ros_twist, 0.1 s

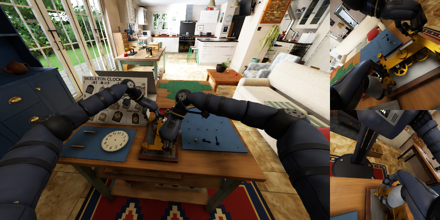R 439 -5 84, 0 0 -100, -84 54 -1, 18, tips 15 30 124, 24 63 126, 6 63 125, -10 40 65, -21 39 58. L 615 116 84, 0 1 -100, -3 100 1, 29, tips 16 -25 124, 24 -68 126, 7 -69 125, -10 -40 60, -22 -39 53. Base. Camera 137 6 509, 80 5 -60, 6 -100 0

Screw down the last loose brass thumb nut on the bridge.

right_twist: {linear: {x: -0.004, y: -0.006, z: -0.001}, angular: {x: 0.01, y: 0.01, z: -1.65}}
right_gripper: {position: 0.002}
right_thumb: {thumb_x: 0.000, thumb_y: 0.023, thumb_z: -0.006}
right_index: {index_x: -0.005, index_y: -0.020, index_z: -0.004}
right_middle: {middle_x: 0.000, middle_y: -0.013, middle_z: -0.002}
right_ring: {ring_x: 0.000, ring_y: 0.000, ring_z: -0.016}
right_little: {little_x: 0.002, little_y: 0.000, little_z: -0.015}
left_twist: {linear: {x: 0.000, y: 0.000, z: 0.000}, angular: {x: -0.01, y: 0.02, z: 1.65}}
left_gripper: {position: 0.030}
left_thumb: {thumb_x: 0.000, thumb_y: 0.000, thumb_z: 0.000}
left_index: {index_x: 0.000, index_y: 0.000, index_z: 0.000}
left_middle: {middle_x: 0.000, middle_y: 0.000, middle_z: 0.000}
left_ring: {ring_x: 0.000, ring_y: 0.000, ring_z: 0.000}
left_little: {little_x: 0.002, little_y: -0.003, little_z: 0.021}
cmd_vel: {linear: {x: 0.000, y: 0.000}, angular: {z: 0.00}}
